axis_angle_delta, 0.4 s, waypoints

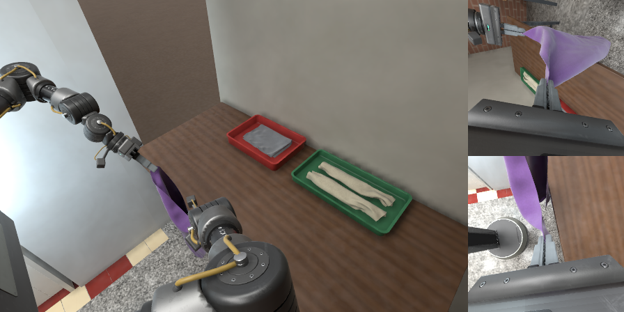R 501 -115 1063, 10 46 -88, 99 0 12, 2. L 502 134 1180, 35 -61 -71, 4 77 -64, 2. Base. Camera 348 -509 1755, 45 57 -68, 73 -68 -9

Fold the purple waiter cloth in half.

right position: 0.4 -1.9 -0.2; rotation: -0.95 -0.27 -0.15 11.5; gripper: 0.0
left position: 0.1 0.4 -4.6; rotation: -0.62 0.16 0.77 13.2; gripper: 0.0
base: 0.0 0.0 0.0
